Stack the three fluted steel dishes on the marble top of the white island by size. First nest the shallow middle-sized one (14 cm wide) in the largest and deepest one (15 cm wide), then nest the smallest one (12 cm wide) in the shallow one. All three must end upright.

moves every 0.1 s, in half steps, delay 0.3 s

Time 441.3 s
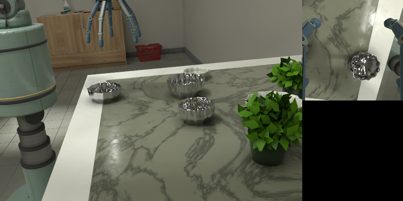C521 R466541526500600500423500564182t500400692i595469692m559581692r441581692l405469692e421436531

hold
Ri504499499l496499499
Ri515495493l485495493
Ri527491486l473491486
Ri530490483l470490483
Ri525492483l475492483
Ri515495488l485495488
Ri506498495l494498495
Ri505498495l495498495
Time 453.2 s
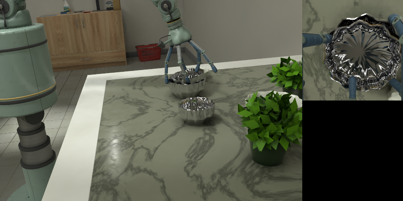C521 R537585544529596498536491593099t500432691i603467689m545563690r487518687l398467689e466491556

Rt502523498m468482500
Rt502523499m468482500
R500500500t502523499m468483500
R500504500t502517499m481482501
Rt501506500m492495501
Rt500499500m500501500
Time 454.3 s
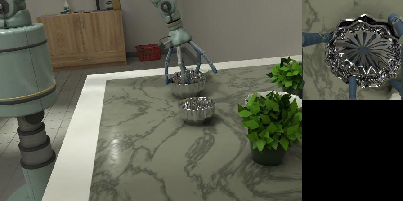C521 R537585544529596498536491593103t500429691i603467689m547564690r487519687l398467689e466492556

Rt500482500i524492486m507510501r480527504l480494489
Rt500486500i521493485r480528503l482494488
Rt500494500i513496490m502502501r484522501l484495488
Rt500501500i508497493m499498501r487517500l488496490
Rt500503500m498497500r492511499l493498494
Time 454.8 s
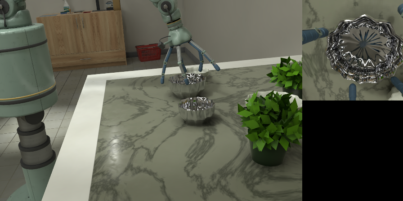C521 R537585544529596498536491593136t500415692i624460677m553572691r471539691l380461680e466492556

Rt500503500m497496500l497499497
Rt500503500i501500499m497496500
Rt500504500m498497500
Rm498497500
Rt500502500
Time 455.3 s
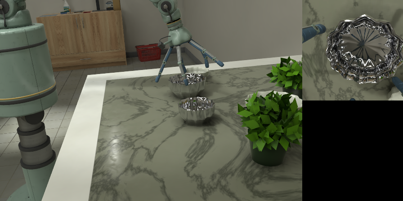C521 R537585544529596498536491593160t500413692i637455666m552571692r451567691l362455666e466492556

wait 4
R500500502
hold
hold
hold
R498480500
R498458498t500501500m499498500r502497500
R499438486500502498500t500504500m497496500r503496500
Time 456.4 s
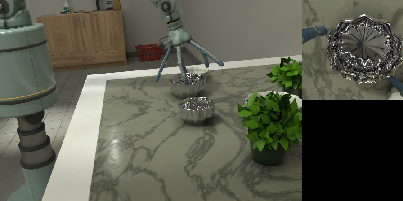C521 R537585544529596498536491593155t500417692i638455666m549568692r451567691l362455666e466492556

R499434468498504496500
R500442438498508492500t500499500m500499500
R497462412498510490500t500506501i498501502m497495501r504494501l502501502
R496484394498512488500t500500499i500500499m499499500r500500501l499500500
R496492390499514486500t500503500i499500500m498497500r501498501l500500501
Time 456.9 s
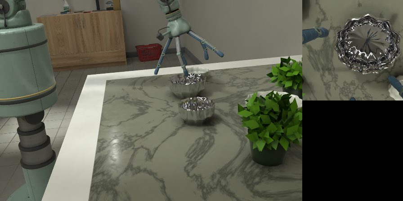C521 R537574541531595497537491592147t500420692i638455666m547565692r454564691l362455666e464482554

R496496390497514486500t500499499i502499498m501501499r498503499l499500499
R498498388496512488500r499502499
R498500390497512486500t500499500i501500500l499500499
R496506394497514486500l495498495
R496520398494514488500l495498495
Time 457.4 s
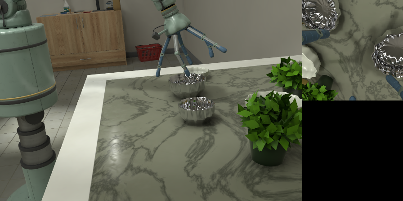C521 R537569515540591493546487588141t500422692i638455666m545562692r455562692l362455666e460479540

R497534406494512488500
R499552432496508490500
R498558458
R499554484498502496500
R500544496e498522496
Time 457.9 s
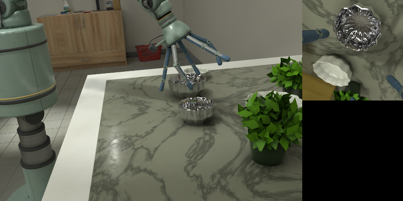C521 R537572487548586485553484583144t500421691i639455665m546563691r454563691l364456668e456490526

R502520500e500504496
R500508500e500496498
hold
hold
hold
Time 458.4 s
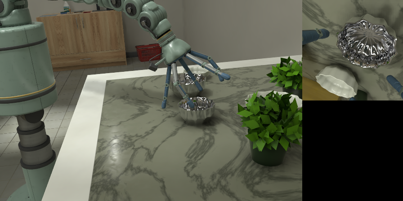C521 R538583481551584483555483582144t500421691i638455666m546563691r454563691l364456668e455501522

hold
R500508500500502500500
R498518502
R496528502
R496530502
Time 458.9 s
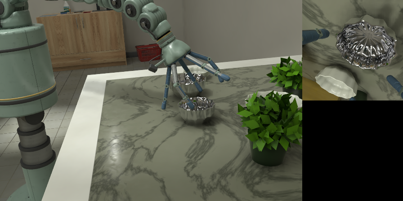C521 R537583481551584483555483582144t500421691i638455666m546563691r454563691l364456668e455500521

R498526500
R500518500e500512492
R500510500e500504494
Re500498498
hold
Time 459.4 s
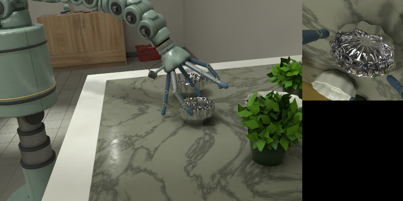C521 R537589482551584483555483582144t500421691i638455666m546563691r454563691l364456668e455505522

hold
hold
Rt500506500m496495500r504495500l498499498
Rt500512500m493490500r507490500
Rt500511500m492489500r508489500
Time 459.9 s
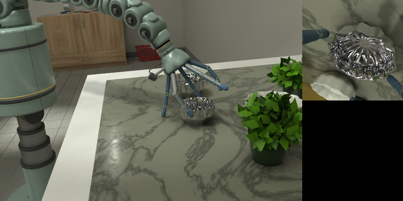C521 R537591481551584483555483582144t500421691i638455666m546563691r454563691l364456668e455505521

Rt500507500m492490500r508489500
Rt500503500m493490500r508490500
Rt500504500m493490500r507490500
Rt500497500m500501500r507490500
Rt500496500r507490500
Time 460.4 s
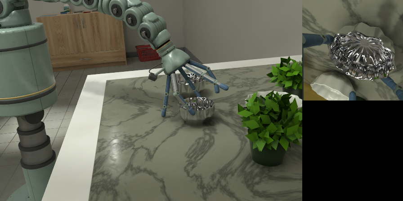C521 R537591482551584483555483582113t500434692i638455666m536550691r464549691l363456667e455505521

Rr507490500
Rt500510500i499500500m496495500r501498500
Rt500521499i496501504m491488500r504495499l502501502
Rt500528497i491503507m486481498r508489497l507502506
Rt500526497i491503507m484478497r509488496l511503509
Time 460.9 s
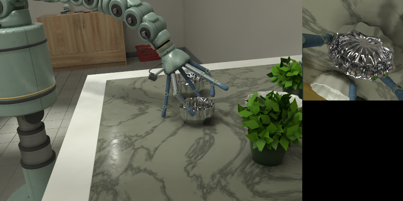C521 R537591482551584483555483582102t500431692i638455666m536549691r476534691l363456667e455505521

Ri491503507m481475497r506491498l510503508
R500498500t500523498i491503507m481474496l509503507
R500496500i491503507l509503507
R500492500i490503506m481476496l508503505
R500488500i490503506m481477497l503501502
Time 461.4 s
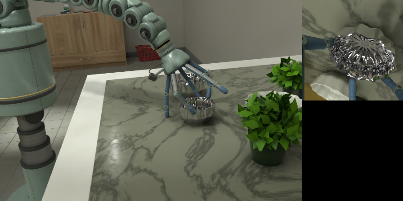C521 R537591482551584483555483582086t500440691i626459675m536550692r485521688l375459677e455505521

R500488500i490503506m481477497l501500500
Ri490503505m480477497l504501502
Ri492503504m480476496
Ri494502502m479476496l506502503
Rm479477496l505502503
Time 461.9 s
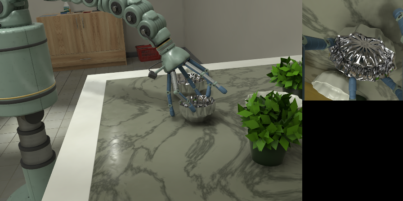C521 R537589482551584483555483582086t500440691i610464686m537550692r485520688l383462683e455503521

R500494500m479477496l505502502
R500478500m479477496l504501502
R500460500m478477496l503501501
R500438502m478477496l504501502
R498426508500498502500m478478496
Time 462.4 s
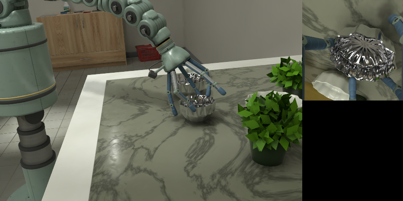C521 R537588482551584483555483582086t500440691i602467689m537550692r485520688l393465687e455503521

R499418532500496502500m477478496
R502420558500494500500t501522498m477478496
R503444586502492500500t501522498m477478496
R500470602502490502500t501522498m476478496
R500490610500490502500t501522498m476479496
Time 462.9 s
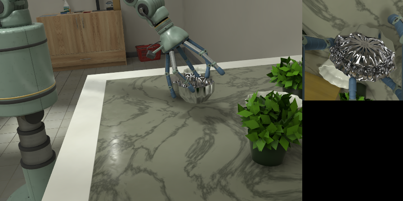C521 R537571486551584483554484583086t500440691i602467689m537550692r485520688l397467689e455487523

R502494612500490502500t501522498m476479496
R502500610500490502500t501522498m476479496
R504498608500490500500t501522498m475479496
R500502608502490502500t501522498m475479496
R500502602502492502500t501522498m475480496
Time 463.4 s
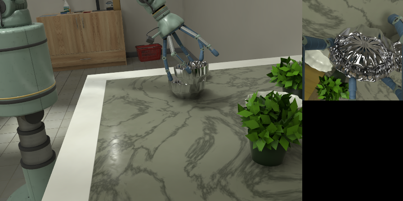C521 R536565513552584488547484587086t500440691i602467689m537550692r485520688l397467690e454470536

R501506588502492500500t501522498m475480496
R499512572500492500500t501522498m474480496
R500518544t501522498m474480496
R501520526t501522498m474481496
R500514510502498500500t501522498m474481496
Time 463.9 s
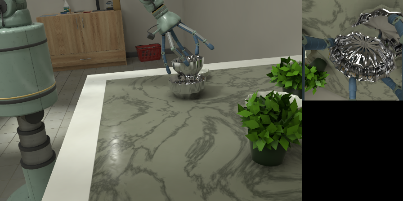C521 R536566539553584492540484590086t500440691i602467689m537550692r485520688l397467690e455466551

Rt501522498m473481496
R500498500t501522498m473481496
Rt501522498m472481496
R500498502t501522498m472481496
Rt501522498m472482496
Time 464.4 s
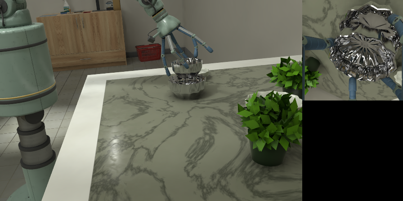C521 R536570544553584493538483591086t500440691i602467689m537550692r485520688l397467690e456468555

R500502500t501522498m472482496
R500514500t501522498m471482496
R500530500t501522498m471482495
R498544500t501522498m471482495
R498548500t502522498m471483496
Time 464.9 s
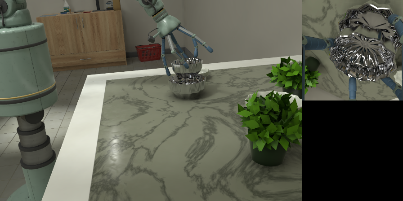C521 R536570544553584493538483591086t500440691i602467689m537550692r485520688l397467690e456468555

R498552498t500525497m483477497
R506550496
R506554496i498501502
R508544496i497501502
R496512500
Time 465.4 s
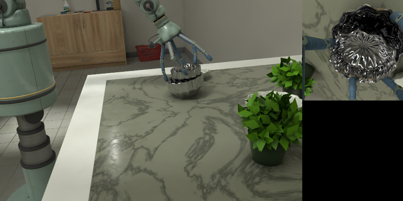C521 R535578545549587494539485591086t500441691i605466686m537551691r485520688l397467690e458474555

hold
hold
hold
hold
hold
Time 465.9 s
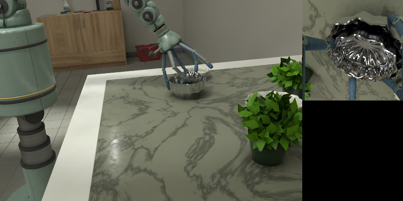C521 R536585544553585493538483591086t500442691i603467689m538552691r485520688l397467690e459480555

hold
R502496498
hold
hold
hold
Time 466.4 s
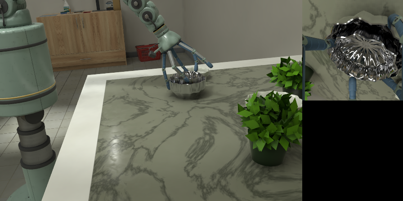C521 R536585544553584493538483591086t500442691i603467689m538552691r485520688l397467690e459480555

Rt500512499m491487500
Rt500499500i499500500m500500501
Ri499500500m500501500r499501500
Rt500498500i500500501m500500499r499502500
Rt500499500i500500501m500501499r498502500
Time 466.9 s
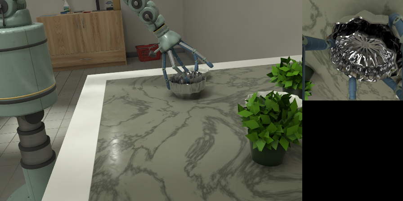C521 R536585544553584493538483591086t500442691i604466688m538552691r485520688l397467690e459480555

Rt500497500i499500500m502502500r498503500
Rt500493500i513496492m505506500r491512502l485495492
Rt500489500i516495491m506509500r484521503l480494489
Rt500493500i524492485m504506500r483524502l481494488
Rt500499500m502503500r486519501l484495488
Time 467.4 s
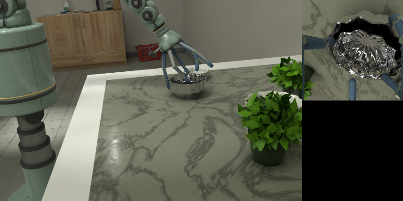C521 R536584544553584493538483591094t500438691i604466688m540555691r483524688l396466689e459480555

R500502502t500503500i513496490l486495488
Ri509497493m502503500r496505500l489496491
Rl494498495
Ri503499497m503504500r499501500l498499498
R500494500
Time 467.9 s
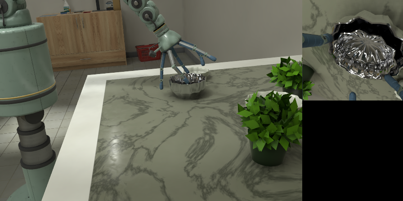C521 R536584544553584493538483591125t500432691i633457670m543559691r462553691l366457669e459480555

R500484500m504505500l497499497
R500466500
R498450500m499498500
R488436502t500492500m503504500r495507500
R470428505t500487500m506508500r492512500
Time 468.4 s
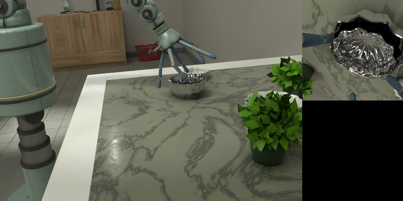C521 R536582544553584493538483591129t500432691i638455665m546563691r461554691l365456669e458478555

R448432508t500483500m509513500r490514500
R436436510t500487501m509513500r490514500
R428446511t500484500m507510500r490514500
R428452511t500491501r492511500
R440458510t500492500
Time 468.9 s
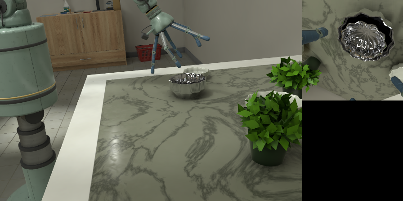C521 R528565545554584493538483591161t500415691i638455665m554574692r451568691l363456667e452462555

R452464508t500496500r499501500
R466480507
R486488503
hold
hold
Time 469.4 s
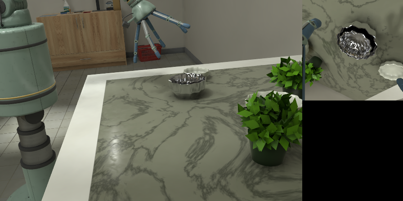C521 R513554547554584493538483591182t500400692i638455665m559581692r441581691l363456667e440447556

hold
hold
hold
hold
hold
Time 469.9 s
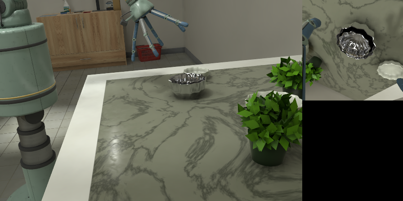C521 R512553547553584493538483591182t500400692i638455665m559581692r441581691l363456667e438445556

hold
hold
hold
hold
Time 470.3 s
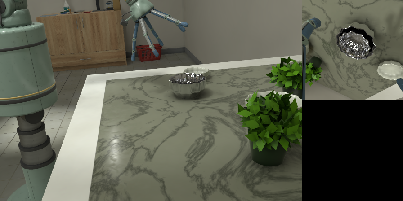C521 R512553547553584493538483591182t500400692i638455665m559581692r441581691l363456667e438445556

hold
hold
hold
hold
hold
hold
hold
hold
hold
hold
hold
hold
hold
hold
hold
hold
hold
hold
hold
hold
hold
hold
hold
hold
hold
hold
hold
hold
hold
hold
hold
hold
hold
hold
hold
hold
hold
hold
hold
hold
hold
hold
hold
hold
hold
hold
hold
hold
hold
hold
hold
hold
hold
hold
hold
hold
hold
hold
hold
hold
hold
hold
hold
R498500502
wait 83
done
